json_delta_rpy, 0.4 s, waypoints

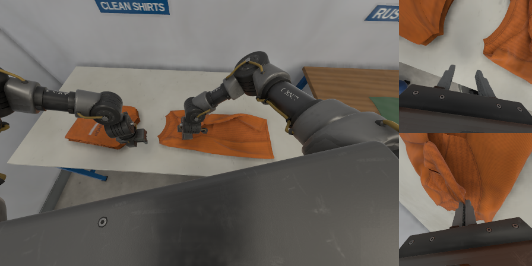R 507 -7 75, 42 17 -89, -91 12 -41, 3. L 449 213 142, 17 4 -98, -10 -99 -5, 48. Base. Head -12 62. Camera 113 -13 766, 46 -10 -88, -21 -98 0

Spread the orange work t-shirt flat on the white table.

{"right": {"position": {"x": -5.8, "y": 2.6, "z": -0.5}, "rotation": {"roll": -0.5, "pitch": -14.6, "yaw": 1.1}, "grip": 0.00}, "left": {"position": {"x": 0.0, "y": 0.1, "z": -0.1}}}
